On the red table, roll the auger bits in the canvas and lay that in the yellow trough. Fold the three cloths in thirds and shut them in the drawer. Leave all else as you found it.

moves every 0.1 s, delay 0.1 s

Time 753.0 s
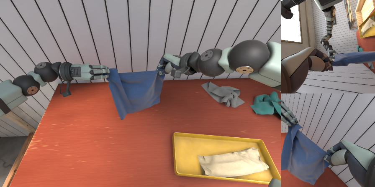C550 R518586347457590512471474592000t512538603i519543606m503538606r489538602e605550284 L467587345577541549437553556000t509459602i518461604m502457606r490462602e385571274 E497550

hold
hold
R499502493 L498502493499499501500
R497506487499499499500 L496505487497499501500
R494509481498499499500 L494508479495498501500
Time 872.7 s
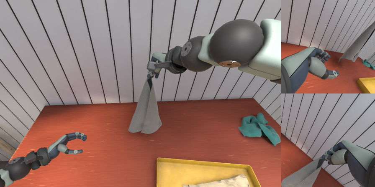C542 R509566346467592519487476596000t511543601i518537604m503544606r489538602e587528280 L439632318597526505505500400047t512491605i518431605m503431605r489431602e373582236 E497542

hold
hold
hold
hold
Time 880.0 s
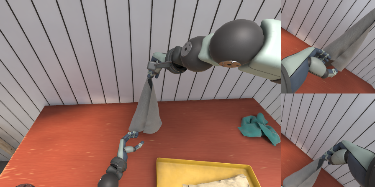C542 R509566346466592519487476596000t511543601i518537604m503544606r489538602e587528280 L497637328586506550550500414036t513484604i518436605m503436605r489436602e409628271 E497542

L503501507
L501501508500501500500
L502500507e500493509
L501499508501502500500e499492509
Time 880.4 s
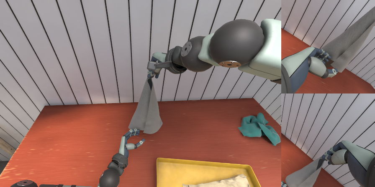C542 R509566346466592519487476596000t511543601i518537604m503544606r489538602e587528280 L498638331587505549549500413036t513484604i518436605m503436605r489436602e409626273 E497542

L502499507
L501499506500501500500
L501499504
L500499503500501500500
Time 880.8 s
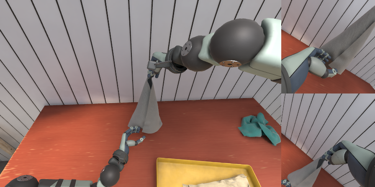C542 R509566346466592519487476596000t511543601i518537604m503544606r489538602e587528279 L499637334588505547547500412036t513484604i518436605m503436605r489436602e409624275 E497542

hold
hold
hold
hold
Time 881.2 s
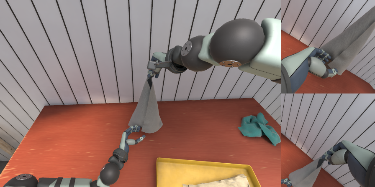C542 R509566346466592519487476596000t511543601i518537604m503544606r489538602e587528279 L499637335588505546546500411036t513484604i518436605m503436605r489436602e409624275 E497542

hold
hold
hold
hold
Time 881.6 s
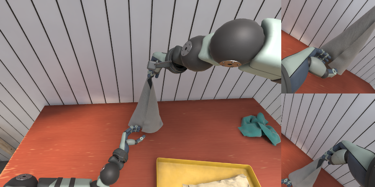C542 R509566346466592519487476596000t511543601i518537604m503544606r489538602e587528279 L499637335588505546546500411036t513484604i518436605m503436605r489436602e409624275 E497542

hold
R500499499500501500500 L499500497500499500500
R500499499500503500500 L499500496500498500500
R500499499500504501500 L499500494500496500500
R499500499500505500500 L499499494500495499500
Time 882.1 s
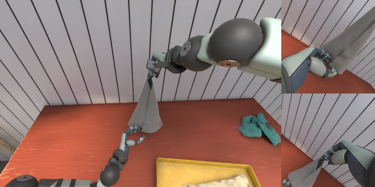C542 R509566346467592520490476596000t511543601i518537604m503544606r489538602e586527279 L499638334587505549549500413036t513484604i518436605m503436605r489436602e410625275 E497542

R499500500500506500500 L499499493500495499500
R499499500500506500500 L498500493501495500500
R499499500500505500500 L498500493501495500500
R499499500500505500500 L499500493500496499500e507512490
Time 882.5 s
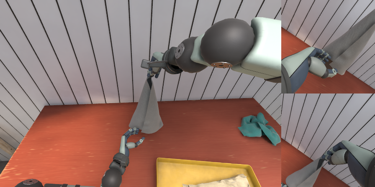C542 R509566347468592522498476597000t511543601i518537604m503544606r489538602e582525280 L498638332583505555555500416036t513484604i518436605m503436605r489436602e413629273 E497542

R500499500500506500500 L499499493500496499500e507513487
R500499500500506500500 L498500493500495500500e508513487
R499499500500506500500 L498500493501495500500e509512489
R499500500500506500500 L499500493501495500500e509512489
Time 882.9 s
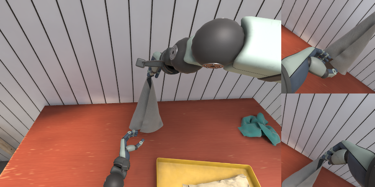C542 R509566348470592525506476597000t511543601i518537604m503544606r489538602e579523280 L497638329580504560560500420036t513484604i518436605m503436605r489436602e416635267 E497542

R499500500500506500500 L498500493500495500500e509512488
R500500499500505500500 L499500493500495499500e509511488
R500499499500505500500 L499500493500496499500e509510488
R500499499500505500500 L499500494500496500500e508509489
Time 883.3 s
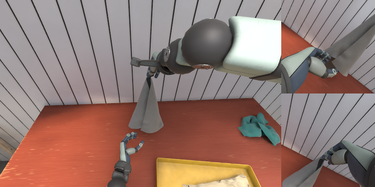C542 R509566348472592527514476596000t511543601i518537604m503544606r489538602e575522280 L496638327576503565565500424036t513484604i518436605m503436605r489436602e420639262 E497542

R499499500500504500500 L499500495500497500500e506508490
L499499496501498500500e505506491
R500500499500501500500
L500499499500499500500
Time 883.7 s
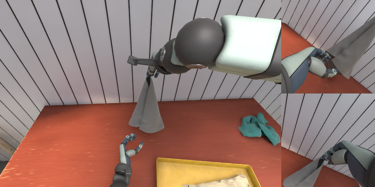C542 R508566348473592528517476596000t511543601i518537604m503544606r489538602e573521280 L496638326573503568568500427036t513484604i518436605m503436605r489436602e422642259 E497542

hold
L500500499
hold
hold
R499499499
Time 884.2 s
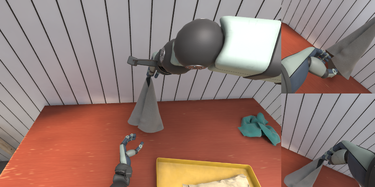C542 R508566348473592528517476596000t511543601i518537604m503544606r489538602e573521280 L496638326573503568568500427036t513484604i518436605m503436605r489436602e422642259 E497542

R498499499
hold
hold
hold
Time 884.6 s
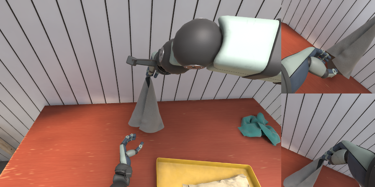C542 R508566348473592528517476596000t511543601i518537604m503544606r489538602e573521280 L496638326573503568568500427036t513484604i518436605m503436605r489436602e422642259 E497542

hold
hold
hold
R500499498
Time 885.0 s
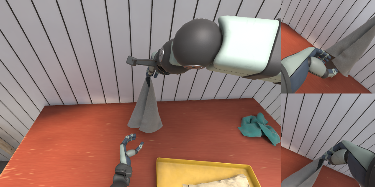C542 R508566348473592528517476596000t511543601i518537604m503544606r489538602e573521280 L496638326573503568568500427036t513484604i518436605m503436605r489436602e422642259 E497542

hold
hold
hold
hold
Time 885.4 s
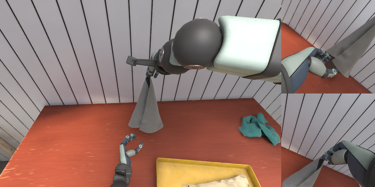C542 R508566348473592528517476596000t511543601i518537604m503544606r489538602e573521280 L496638326573503568568500427036t513484604i518436605m503436605r489436602e422642259 E497542

hold
hold
hold
hold
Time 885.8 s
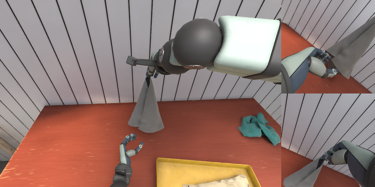C542 R508566348473592528517476596000t511543601i518537604m503544606r489538602e573521280 L496638326573503568568500427036t513484604i518436605m503436605r489436602e422642259 E497542

hold
hold
L499500501500502500500
L498501503500503500500e491497499
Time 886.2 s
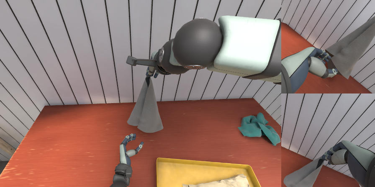C542 R508566348473592528517476596000t511543601i518537604m503544606r489538602e573521280 L496638326573503568568500427036t513484604i518436605m503436605r489436602e421642259 E497542

L496503505500504500500e487495499
L496504506500505500500
L495503508501505500500
L495504508500506500500
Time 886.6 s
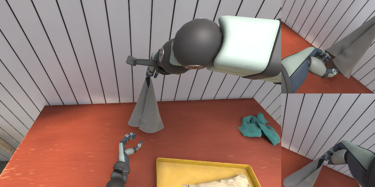C542 R508566348473592528517476596000t511543601i518537604m503544606r489538602e573521280 L495640329577503563563500423036t513484604i518436605m503436605r489436602e416639260 E497542

L495504508500506500500
L495504507500506500500
L496503508500506500500
L497503508500506500500
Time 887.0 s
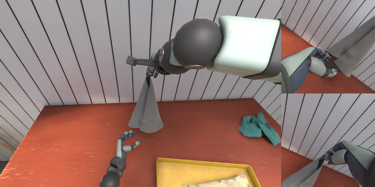C542 R508566348473592528517476596000t511543601i518537604m503544606r489538602e573521280 L493642332582503557557500418036t513484604i518436605m503436605r489436602e409634262 E497542

L498501509500505500500
L499500509500505500500
L501500509500505500500
L501499510500506500500
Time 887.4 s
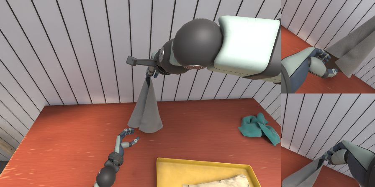C542 R508566348473592528517476596000t511543601i518537604m503544606r489538602e573521280 L492642336586503550550500414036t513484604i518436605m503436605r489436602e406630265 E497542

L501499510500506501500
L501499509500505501500
L504499507500504500500
L507499505500504500500
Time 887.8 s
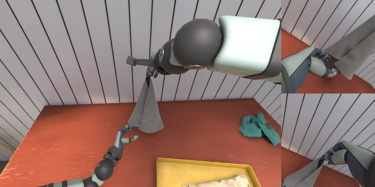C542 R508566348473592528517476596000t511543601i518537604m503544606r489538602e573521280 L493642340590504544544500410036t513484604i518436605m503436605r489436602e404626268 E497542

L509498503501503500500
L510499500500502500500
L511499498500502500500
L511499498
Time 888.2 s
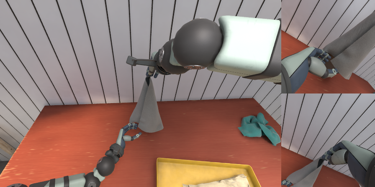C542 R508566348473592528517476596000t511543601i518537604m503544606r489538602e573521280 L496642341592503540540500408036t513484604i518436605m503436605r489436602e406626270 E497542

L510498498500501500500
L510498497500501500500
L509499495500502500500
L508499493
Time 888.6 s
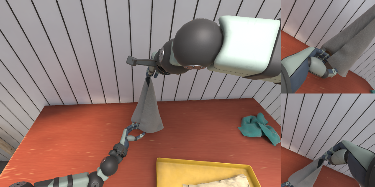C542 R508566348473592528517476596000t511543601i518537604m503544606r489538602e573521280 L500642341592503538538500408036t513484604i518436605m503436605r489436602e408627271 E497542

L507498493501502500500e503504498
L507498493
L505498494500501500500
L504499495500501500500
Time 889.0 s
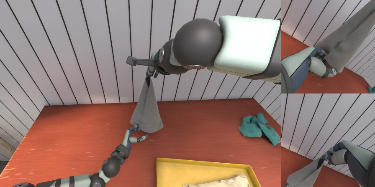C542 R508566348473592528517476596000t511543601i518537604m503544606r489538602e573521280 L503641338593503536536500407036t513484604i518436605m503436605r489436602e409628271 E497542

L502500497500501500500
hold
hold
hold
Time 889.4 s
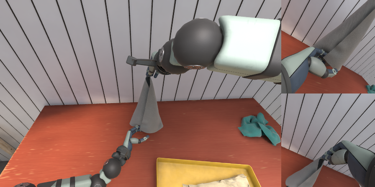C542 R508566348473592528517476596000t511543601i518537604m503544606r489538602e573521280 L504641337594503535535500406036t513484604i518436605m503436605r489436602e409628271 E497542

hold
hold
hold
hold
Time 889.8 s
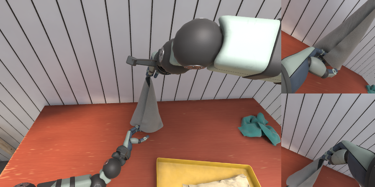C542 R508566348473592528517476596000t511543601i518537604m503544606r489538602e573521280 L504641337594503535535500406036t513484604i518436605m503436605r489436602e409628271 E497542

hold
hold
hold
hold
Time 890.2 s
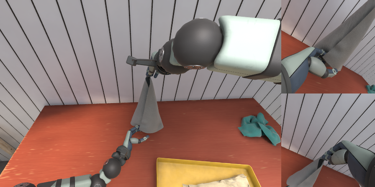C542 R508566348473592528517476596000t511543601i518537604m503544606r489538602e573521280 L504641337594503535535500406036t513484604i518436605m503436605r489436602e409628271 E497542

hold
hold
hold
hold
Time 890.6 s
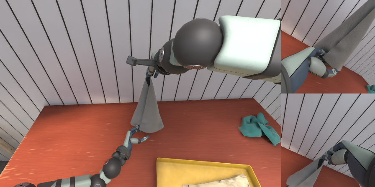C542 R508566348473592528517476596000t511543601i518537604m503544606r489538602e573521280 L504641337594503535535500406036t513484604i518436605m503436605r489436602e409628271 E497542

hold
hold
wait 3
L500499498
L501498497500501500500
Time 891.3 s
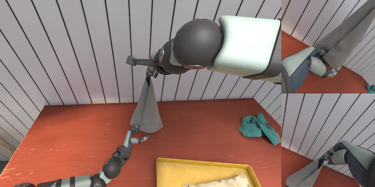C542 R508566348473592528517476596000t511543601i518537604m503544606r489538602e573521280 L504641337594503535535500406036t513484604i518436605m503436605r489436602e409628271 E497542

L501497496500502500500
L501496495500502501500
L501496495500502501500
L501495495500502501500
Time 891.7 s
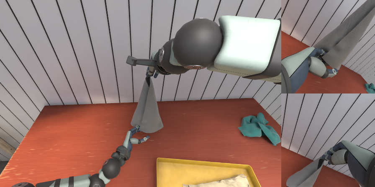C542 R508566348473592528517476596000t511543601i518537604m503544606r489538602e573521280 L504641336594504533533500406036t513484604i518436605m503436605r489436602e408627271 E497542

L501494495500502501500
L501494495500502501500
L501495495499502501500
L500496496499502501500
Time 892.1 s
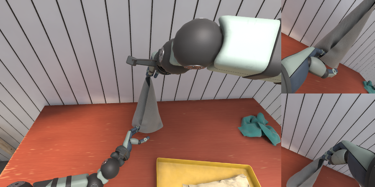C542 R508566348473592528517476596000t511543601i518537604m503544606r489538602e573521280 L505639334595505530530500405036t513484604i518436605m503436605r489436602e406625271 E497542

L500497497500501501500
L501497498
L501498498500500501500
hold
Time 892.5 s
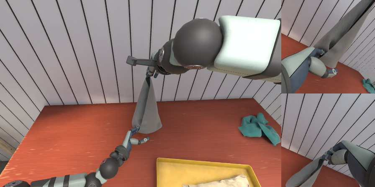C542 R508566348473592528517476596000t511543601i518537604m503544606r489538602e573521280 L505638334595507529529500404036t513484604i518436605m503436605r489436602e406624271 E497542

hold
hold
hold
hold
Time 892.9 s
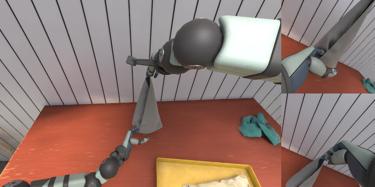C542 R508566348473592528517476596000t511543601i518537604m503544606r489538602e573521280 L505637333595507529529500404036t513484604i518436605m503436605r489436602e405624271 E497542

L499499500500501500500m500501500
L499499501500502500500t500496500i500504500m500504500r500504500
L498499501m500505500r500505500
L499500501500502500500t500496500i500504500m500505500
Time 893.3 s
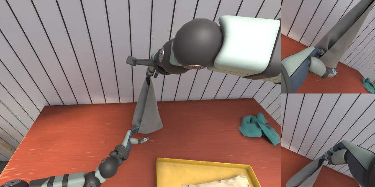C542 R508566348473592528517476596000t511543601i518537604m503544606r489538602e573521280 L504637334596507528528500404032t513483604i518438605m503438605r489437602e405623272 E497542

L499499501t500496500i500504500m500505500r500505500
L499499501501502500500i500504500m500505500r500505500
L499499500t500497500i500504500m500505500r500505500
L498499500500502500500t500496500i500504500m500505500r500505500
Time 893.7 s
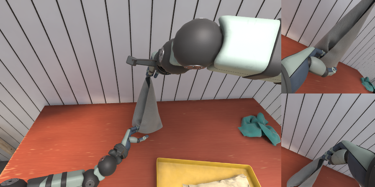C542 R508566348473592528517476596000t511543601i518537604m503544606r489538602e573521280 L504637335597507525525500403022t513479604i518443605m503444605r489444602e404622272 E497542

L498499500i500504500m500505500r500505500
L499499501500502500500t500496500i500504500m500505500r500505500
L499499501t500496500i500504500m500505500r500505500
L499499501500502500500t500496500i500504500m500505500r500505500
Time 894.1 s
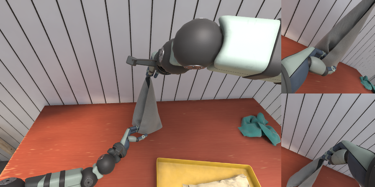C542 R508566348473592528517476596000t511543601i518537604m503544606r489538602e573521280 L503637335597507523523500403013t513475604i518447605m503450605r489449602e403621273 E497542

Lt500496500i500504500m500505500r500505500
Lt499496500i500505500m500506500r500505500
Lt499496500i500505500m500506500r500505500
Lt500496500i500505500m500506500r500505500
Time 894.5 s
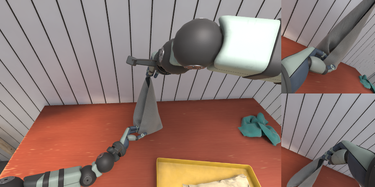C542 R508566348473592528517476596000t511543601i518537604m503544606r489538602e573521280 L503637336597507522522500402003t513470604i518452605m503457606r489455602e402620273 E497542

Lt500495500i500505500m500505500r500505500
Lt500495500i500505499r500504500
Lt500493500i500506499
hold
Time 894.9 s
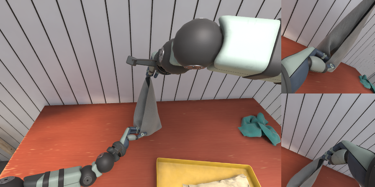C542 R508566348473592528517476596000t511543601i518537604m503544606r489538602e573521280 L503637336597507522522500402000t512469606i518457606m503460607r489461602e402620273 E497542

Lt502480492i499510496m501507495
Lt505466482i497519491m502512493
Lt507457471i496525486m502515490
Lt507459472
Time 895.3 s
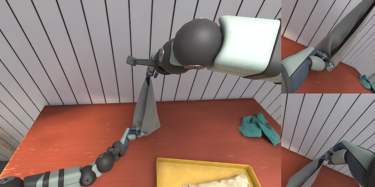C542 R508566348473592528517476596000t511543601i518537604m503544606r489538602e573521280 L503637336597507522522500402000t512465605i519459605m503460606r489461602e402620273 E497542

Li496524486
Lt507461473
hold
hold
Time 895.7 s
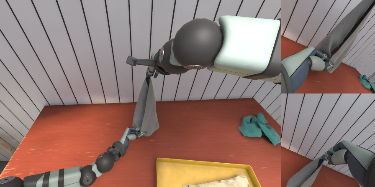C542 R508566348473592528517476596000t511543601i518537604m503544606r489538602e573521280 L503637336597507522522500402000t512464605i518459605m503461606r489462602e402620273 E497542

hold
hold
hold
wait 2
R504501499498505500500 L499499497500500501500
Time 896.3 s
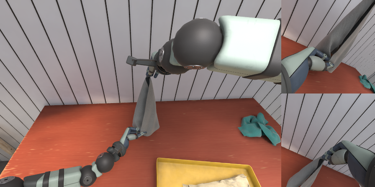C542 R508566348473592528517476596000t511543601i518537604m503544606r489538602e573521280 L503637336597507522522500402000t512464605i518459605m503461606r489462602e402620273 E497542

R508503499495509501500e490495499 L499498496500501502500
R509504499493511501500e487492495 L498497495
R509504499492511501500e486491493 L498497495500501501500
R509504499492511501500e485493494 L498498495500501502500
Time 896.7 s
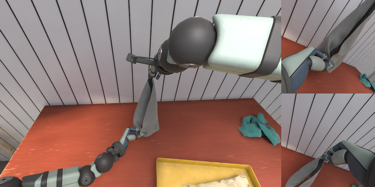C542 R511568348475594524529484594000t511543601i518537604m503544606r489538602e568518278 L502637334597508521521500402000t512464605i518459605m503461606r489462602e401619272 E497542

R510504500493511501500e487495497 L498498496500502502500
R510505500493512501500e487496498 L498498496
R510505500493512501500e486496498 L499497495500501502500
R509504499493511501500e487497499 L499497495500501502500
